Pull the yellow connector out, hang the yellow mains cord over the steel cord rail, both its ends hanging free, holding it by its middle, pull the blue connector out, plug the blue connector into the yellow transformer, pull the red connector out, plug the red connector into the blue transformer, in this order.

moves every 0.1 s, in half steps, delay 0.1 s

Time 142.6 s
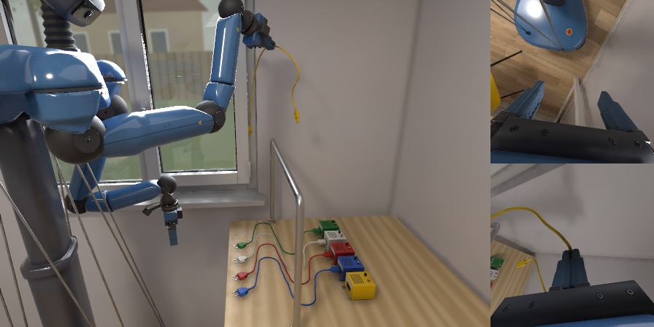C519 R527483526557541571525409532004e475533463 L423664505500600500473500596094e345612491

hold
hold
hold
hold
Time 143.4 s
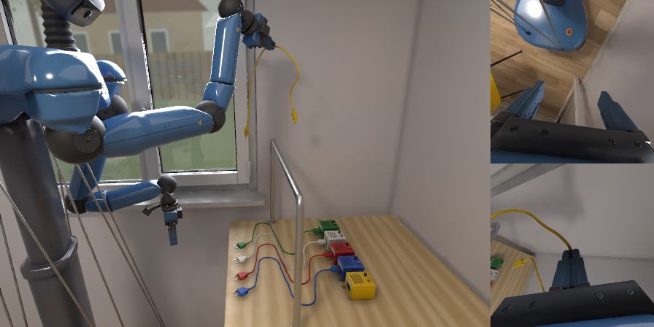C519 R527483526557541571525409532004e475533463 L423664505500600500473500596094e345612491

hold
hold
hold
hold
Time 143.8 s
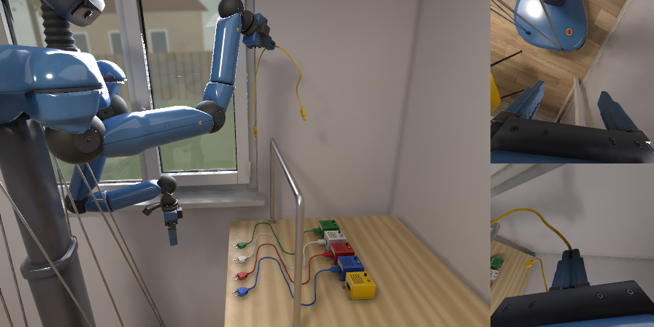C519 R527483526557541571525409532004e475533463 L423664505500600500473500596094e345612491

hold
hold
hold
hold
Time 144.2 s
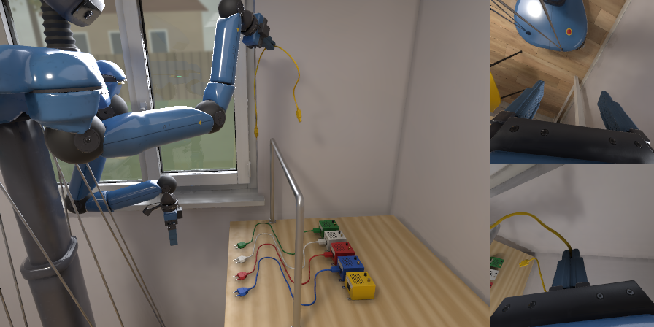C519 R527483526557541571525409532004e475533463 L423664505500600500473500596094e345612491

hold
hold
hold
hold
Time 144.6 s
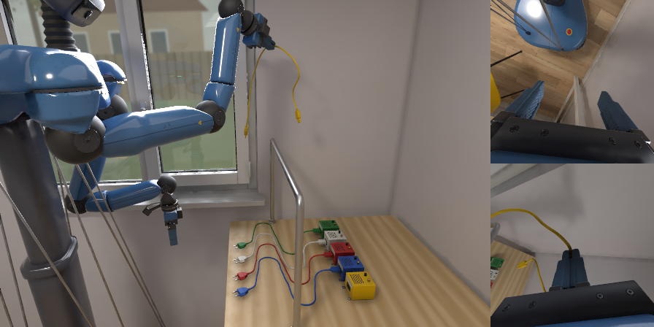C519 R527483526557541571525409532004e475533463 L423664505500600500473500596094e345612491

hold
hold
hold
hold
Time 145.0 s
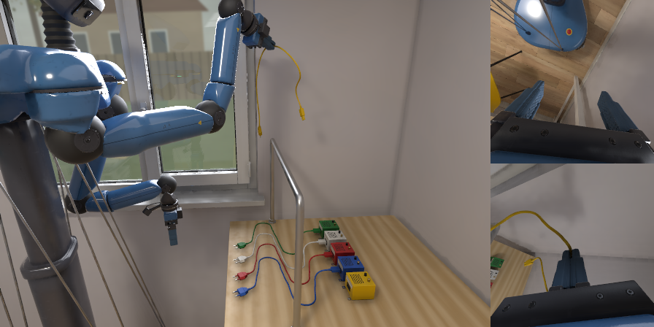C519 R527483526557541571525409532004e475533463 L423664505500600500473500596094e345612491

hold
R502516501499498502500
R505538504494498505500
R508562506487496508500
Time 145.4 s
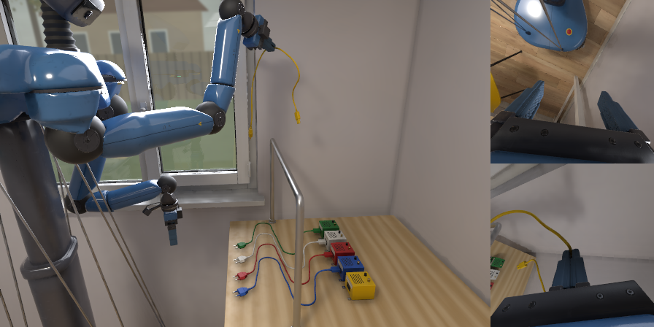C519 R527485526556542571526409533004e475534462 L423663505500600500473500596094e345612491

R511582508483496510500
R514598508480494513500
R512602507479494514500
R511602506476494515500
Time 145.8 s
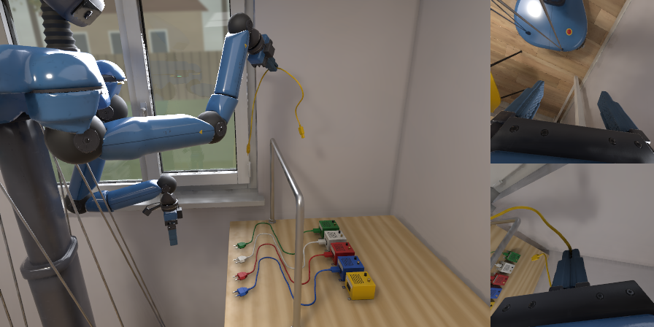C519 R530507528548558566533419548004e475543461 L423663505500600500473500596094e345612491

R508604503475494516500
R506606499474494518500
R504602498472494517500
R504600495471492518500
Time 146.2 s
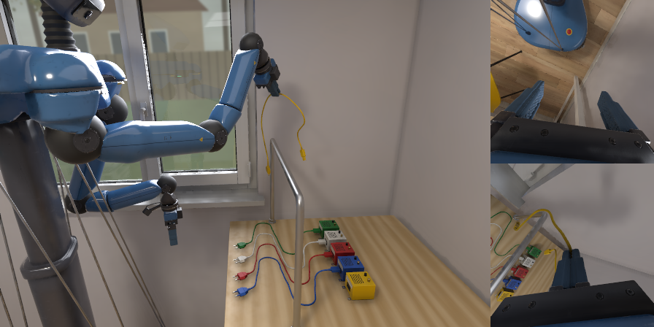C519 R531527528538573556539432562004e475547460 L423663505500600500473500596094e345612491

R500596493471492518500
R499592492471494518500
R498590493472494517500
R498586493474494518500
